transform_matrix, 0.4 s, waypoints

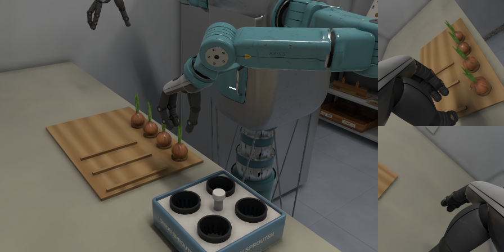R 442 -275 1114, 0 0 -100, 100 0 0, 96, tips 15 -12 123, 21 106 124, 4 106 125. L 428 285 990, 0 1 -100, -44 90 1, 27, tips 15 -25 124, 21 -67 125, 4 -68 125. Base. Camera 716 949 1345, -38 -81 -44, -91 42 1
right matrix: 0.000 1.000 -0.001 0.442 1.000 0.000 -0.001 -0.275 -0.001 -0.001 -1.000 1.114; gripper: 0.096; thumb: 0.015 -0.012 0.123; index: 0.021 0.106 0.124; middle: 0.004 0.106 0.125
left matrix: -0.896 -0.444 0.003 0.428 -0.444 0.896 0.008 0.285 -0.006 0.006 -1.000 0.990; gripper: 0.027; thumb: 0.015 -0.025 0.124; index: 0.021 -0.067 0.125; middle: 0.004 -0.068 0.125
base: 0.000 0.000 0.000

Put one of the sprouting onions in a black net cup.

right matrix: 0.000 1.000 0.000 0.442 1.000 0.000 0.000 -0.275 0.000 0.000 -1.000 1.114
left matrix: -0.950 -0.314 0.002 0.401 -0.314 0.950 0.004 0.216 -0.003 0.003 -1.000 0.982; thumb: 0.015 -0.026 0.125; middle: 0.004 -0.068 0.126
